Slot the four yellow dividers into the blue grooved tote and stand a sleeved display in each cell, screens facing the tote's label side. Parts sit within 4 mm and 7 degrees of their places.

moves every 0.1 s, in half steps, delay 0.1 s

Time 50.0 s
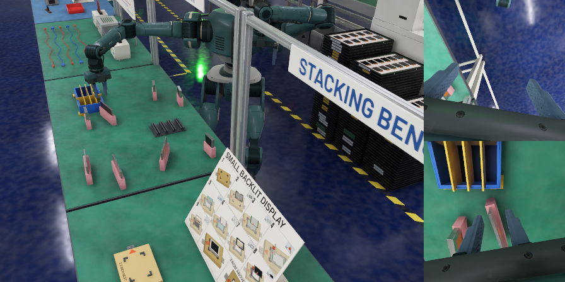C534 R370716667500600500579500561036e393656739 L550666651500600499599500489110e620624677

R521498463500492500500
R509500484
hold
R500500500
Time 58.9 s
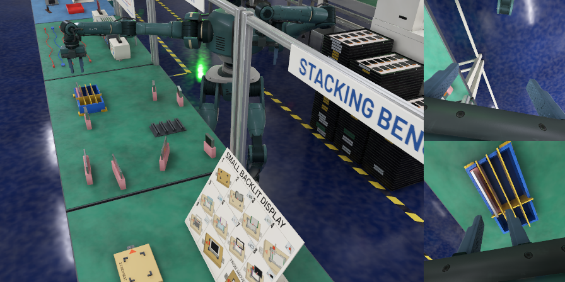C534 R336699695500600499598500518036e395658741 L554665649500600499600500491110e624624675

B541526538
B546529542
B546529542
B542526538
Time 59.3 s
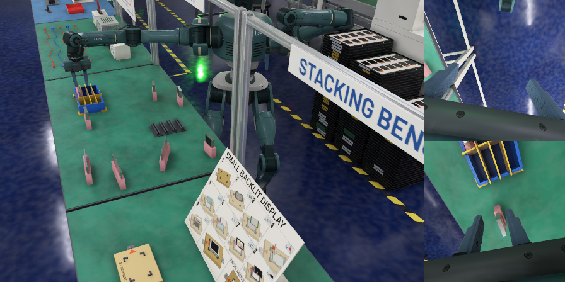C534 R355699651500600500595500530036e408658704 L578666632500600499600500503110e643624667

B534521531
B523514521
B510506510
B508501508
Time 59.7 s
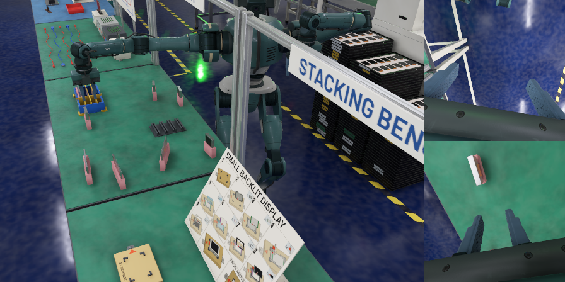C534 R369698627500600500593500536036e417658684 L592666623500600499599500510110e655624664

B519500516
B535502529
B548505540
B554506545
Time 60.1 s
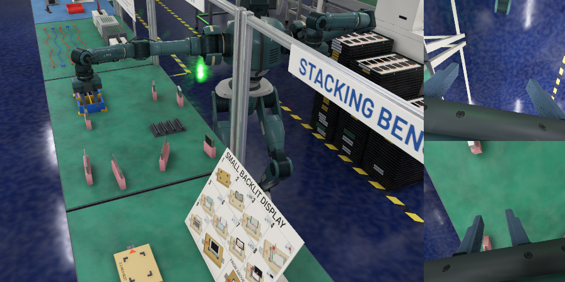C534 R379699600500600500590500544036e423658660 L602666614500600499598500518110e661624659

B555505546
B550504542
B540504533
B527503522
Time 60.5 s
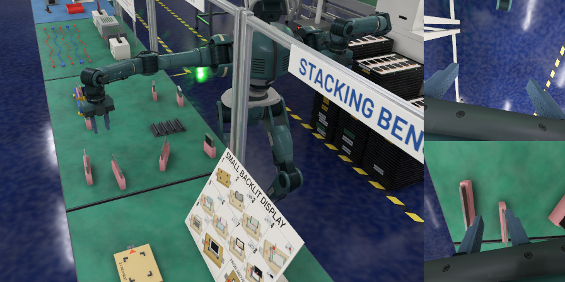C534 R401699557500600500584500555036e436658623 L620666600500600500595500531110e673624653

B511501510
hold
hold
hold
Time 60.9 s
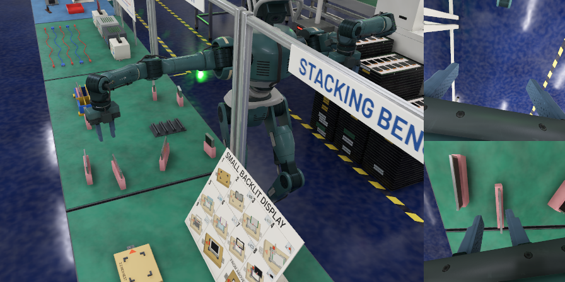C534 R403699553500600500583500556036e439658619 L622666599500600499595500532110e674624652

hold
hold
hold
hold
R513508493500510500500
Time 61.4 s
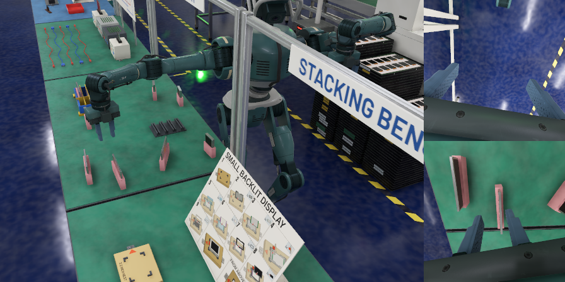C534 R404699553500600500583500556036e438658619 L622666599500600499595500532110e674624652

R524522489500520500500
R522550489500522500500
R519574492500518500500
R511570496500510500500
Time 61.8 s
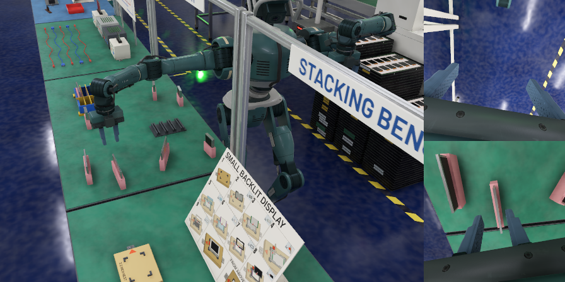C534 R408707550500600500589500545036e438660620 L622666599500600499595500532110e674624652

R504550499
R500526500
hold
hold
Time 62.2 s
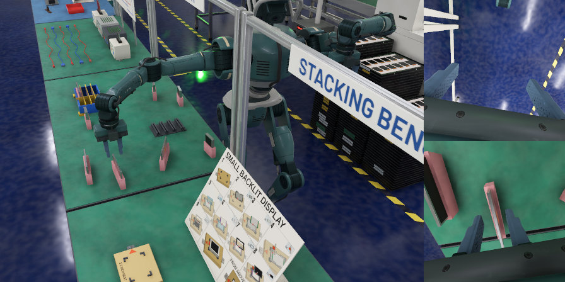C534 R409716550500600500591500542036e438661620 L622666599500600499595500532110e674624652

hold
R503510493500500500493
R504524487500500500482
R504530487
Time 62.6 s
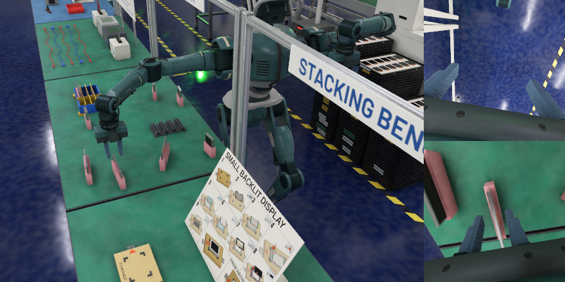C534 R410719548500600500591500542025e438660619 L622666599500600499595500532110e674624652

R503532493
R503528495500498500500
R501522496
R500514498
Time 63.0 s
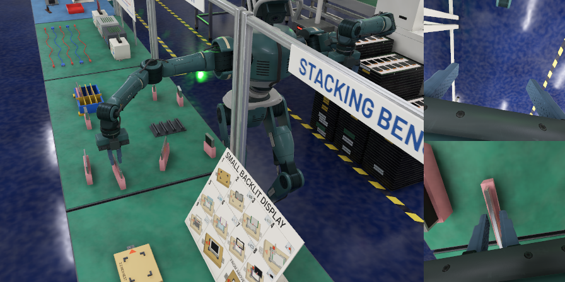C534 R410725547500600500590500543018e439661617 L622666599500600499595500532110e674624652

hold
hold
R500500500500500500482
hold
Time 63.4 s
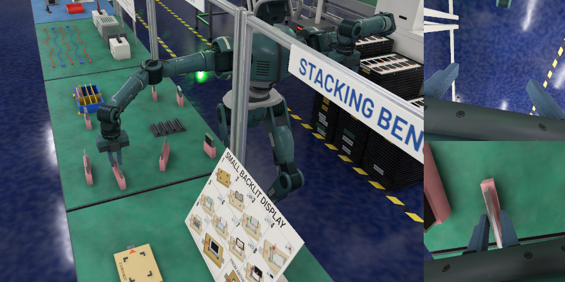C534 R410726547500600500590500543016e439661616 L622666599500600499595500532110e674624652

hold
hold
hold
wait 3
R500478500
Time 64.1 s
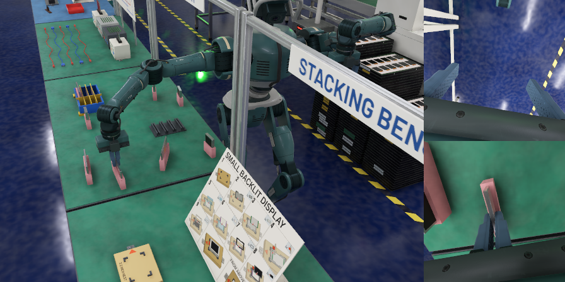C534 R410726547500600500590500543005e439661616 L622666599500600499595500532110e674624652

R500456500
R498438502
R495424505
R492418512500498500500
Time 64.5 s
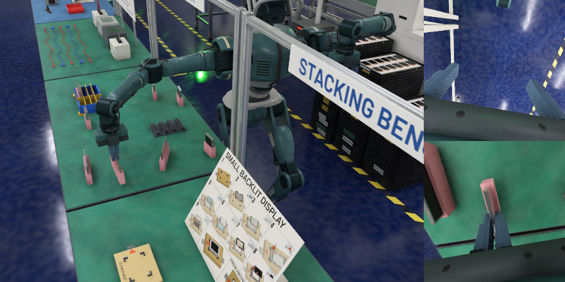C534 R410715547500600500590500543005e439660618 L622666599500600499595500532110e674624652

R487420519
R478430531500496500500
R469444541500494500500
R471466538
